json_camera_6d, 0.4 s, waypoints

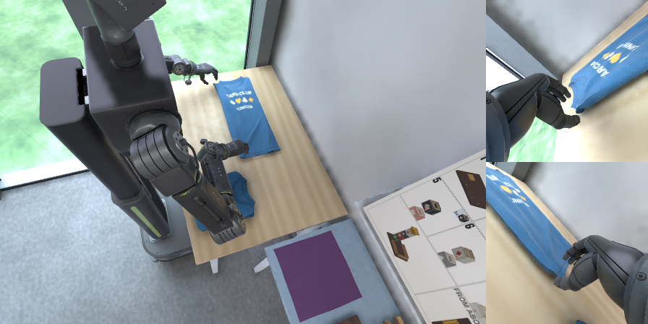R -22 -46 1104, 18 29 94, 81 -59 3, 36, tips 12 15 105, 18 63 105, 3 64 105, -11 64 102, -23 66 92. L -159 -409 1284, 25 32 91, -88 47 8, 37, tips 13 -15 105, 18 -64 105, 3 -64 106, -10 -64 102, -23 -66 92. Base. Camera 1803, 9 -47 -88
{"right": {"position": [-0.022, -0.046, 1.104], "rotation": [-0.561, -0.756, 0.339, 0.808, -0.588, 0.027], "gripper": 0.036, "thumb": [0.012, 0.015, 0.105], "index": [0.018, 0.063, 0.105], "middle": [0.003, 0.064, 0.105], "ring": [-0.011, 0.064, 0.102], "little": [-0.023, 0.066, 0.092]}, "left": {"position": [-0.159, -0.409, 1.284], "rotation": [0.409, 0.821, -0.399, -0.877, 0.474, 0.075], "gripper": 0.037, "thumb": [0.013, -0.015, 0.105], "index": [0.018, -0.064, 0.105], "middle": [0.003, -0.064, 0.106], "ring": [-0.010, -0.064, 0.102], "little": [-0.023, -0.066, 0.092]}, "base": [0.000, 0.000, 0.000]}

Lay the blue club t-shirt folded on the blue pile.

{"right": {"position": [-0.019, -0.060, 1.078], "rotation": [-0.673, -0.681, 0.290, 0.736, -0.654, 0.172], "gripper": 0.047, "thumb": [0.013, 0.010, 0.105], "index": [0.018, 0.069, 0.105], "middle": [0.003, 0.069, 0.105], "ring": [-0.011, 0.069, 0.102], "little": [-0.023, 0.071, 0.092]}, "left": {"position": [-0.160, -0.413, 1.252], "rotation": [0.536, 0.768, -0.351, -0.839, 0.531, -0.121], "gripper": 0.046, "thumb": [0.013, -0.010, 0.105], "index": [0.018, -0.068, 0.105], "middle": [0.003, -0.068, 0.106], "ring": [-0.010, -0.069, 0.102], "little": [-0.023, -0.070, 0.092]}, "base": [0.000, 0.000, 0.000]}
